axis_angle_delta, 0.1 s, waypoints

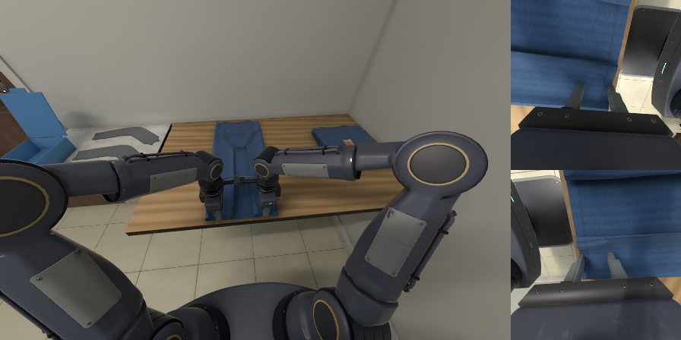R 390 -81 17, 0 0 -100, 100 0 0, 44. L 393 86 17, 0 0 -100, -100 0 0, 44. Base. Head -6 45. Camera 52 -9 555, 70 -7 -71, -11 -99 0

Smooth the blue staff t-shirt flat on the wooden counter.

right position: 0.4 0.0 -0.2; rotation: -0.11 -0.79 -0.61 0.5; gripper: 3.4
left position: 0.4 0.0 -0.2; rotation: -0.17 -0.67 0.72 0.5; gripper: 3.4
base: 0.0 0.0 0.0
head: 1.0 -0.1
